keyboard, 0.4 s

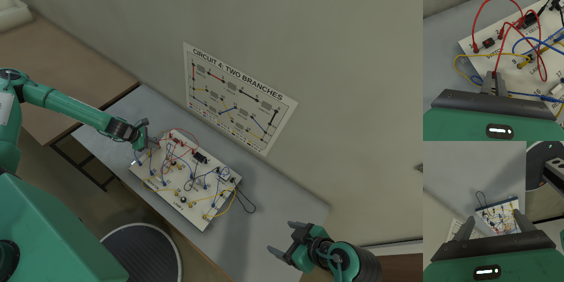R 251 643 77, -31 89 34, -74 0 -68, 90. L -213 844 500, 60 79 12, 18 2 -98, 10. Base. Camera 898, 5 84 53, 100 -6 0

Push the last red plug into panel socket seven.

L> a1 f1 z12
